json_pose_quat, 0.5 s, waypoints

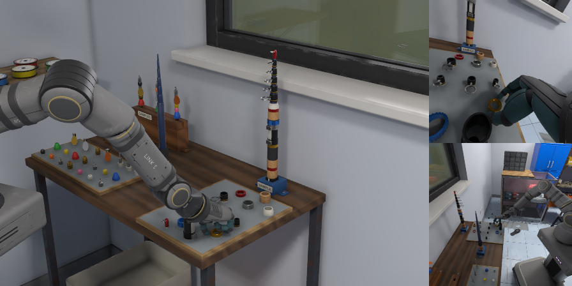R 424 -369 24, 37 25 -89, 57 -82 0, 21, tips 13 16 104, 13 62 105, 6 37 62. Base. Camera -677 -905 748, 83 41 -38, 43 -90 -2
{"arm": {"position": [0.424, -0.369, 0.024], "rotation": [0.067, -0.929, -0.290, -0.221], "gripper": 0.021, "thumb": [0.013, 0.016, 0.104], "index": [0.013, 0.062, 0.105], "middle": [0.006, 0.037, 0.062]}, "base": [0.000, 0.000, 0.000]}

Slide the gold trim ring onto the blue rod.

{"arm": {"position": [0.424, -0.368, 0.022], "rotation": [0.068, -0.929, -0.290, -0.221], "gripper": 0.002, "thumb": [0.012, 0.022, 0.105], "index": [0.013, 0.053, 0.105], "middle": [0.006, 0.037, 0.063]}}
